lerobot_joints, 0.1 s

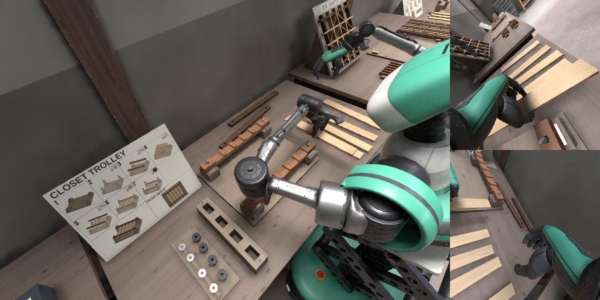R joints 109 86 -73 106 105 -74 -14, 507 -354 214, 0 1 -100, 82 58 0, 50, tips 15 15 124, 21 79 125, 4 79 125, -13 80 121, -27 81 110. L joints 98 24 -79 114 88 -63 -3, 380 -112 112, 1 0 -100, 3 100 0, 22, tips 15 -21 124, 15 -72 125, 6 -45 63, -10 -41 56, -22 -42 51. Torso joints 139. Base. Camera 127 580 758, 54 -41 -73, -69 -72 -10
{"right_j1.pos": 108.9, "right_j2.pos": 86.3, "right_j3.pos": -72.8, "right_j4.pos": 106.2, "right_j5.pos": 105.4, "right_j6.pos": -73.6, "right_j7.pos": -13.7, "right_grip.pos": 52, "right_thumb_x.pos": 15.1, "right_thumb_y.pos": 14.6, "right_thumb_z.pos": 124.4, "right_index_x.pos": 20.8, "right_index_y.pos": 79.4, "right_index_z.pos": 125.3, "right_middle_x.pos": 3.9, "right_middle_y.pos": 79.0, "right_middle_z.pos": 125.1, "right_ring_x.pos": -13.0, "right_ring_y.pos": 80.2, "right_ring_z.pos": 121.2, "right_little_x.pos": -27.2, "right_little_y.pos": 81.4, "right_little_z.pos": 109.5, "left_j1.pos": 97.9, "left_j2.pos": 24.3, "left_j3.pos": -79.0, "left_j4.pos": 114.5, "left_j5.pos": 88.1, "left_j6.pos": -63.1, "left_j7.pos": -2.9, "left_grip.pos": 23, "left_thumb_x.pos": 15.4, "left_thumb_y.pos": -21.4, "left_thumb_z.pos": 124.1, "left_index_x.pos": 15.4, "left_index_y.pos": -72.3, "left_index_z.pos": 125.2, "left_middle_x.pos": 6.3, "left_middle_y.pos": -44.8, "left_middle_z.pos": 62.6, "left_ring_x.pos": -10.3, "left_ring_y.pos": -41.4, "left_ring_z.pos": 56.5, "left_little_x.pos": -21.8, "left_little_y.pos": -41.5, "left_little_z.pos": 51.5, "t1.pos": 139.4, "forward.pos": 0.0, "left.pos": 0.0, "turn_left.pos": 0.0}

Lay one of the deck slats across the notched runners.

{"right_j1.pos": 108.9, "right_j2.pos": 86.3, "right_j3.pos": -72.8, "right_j4.pos": 106.3, "right_j5.pos": 105.3, "right_j6.pos": -73.6, "right_j7.pos": -13.6, "right_grip.pos": 52, "right_thumb_x.pos": 15.1, "right_thumb_y.pos": 14.7, "right_thumb_z.pos": 124.4, "right_index_x.pos": 20.8, "right_index_y.pos": 79.5, "right_index_z.pos": 125.3, "right_middle_x.pos": 4.0, "right_middle_y.pos": 79.0, "right_middle_z.pos": 125.1, "right_ring_x.pos": -13.0, "right_ring_y.pos": 79.8, "right_ring_z.pos": 121.7, "right_little_x.pos": -27.2, "right_little_y.pos": 81.0, "right_little_z.pos": 109.5, "left_j1.pos": 99.7, "left_j2.pos": 29.6, "left_j3.pos": -74.3, "left_j4.pos": 114.9, "left_j5.pos": 95.1, "left_j6.pos": -68.2, "left_j7.pos": -7.5, "left_grip.pos": 7, "left_thumb_x.pos": 17.4, "left_thumb_y.pos": -44.1, "left_thumb_z.pos": 118.1, "left_index_x.pos": 18.4, "left_index_y.pos": -49.5, "left_index_z.pos": 119.2, "left_middle_x.pos": 6.3, "left_middle_y.pos": -44.9, "left_middle_z.pos": 62.5, "left_ring_x.pos": -10.1, "left_ring_y.pos": -43.3, "left_ring_z.pos": 55.6, "left_little_x.pos": -21.2, "left_little_y.pos": -40.8, "left_little_z.pos": 51.5, "t1.pos": 139.4, "forward.pos": 0.0, "left.pos": 0.0, "turn_left.pos": 0.0}
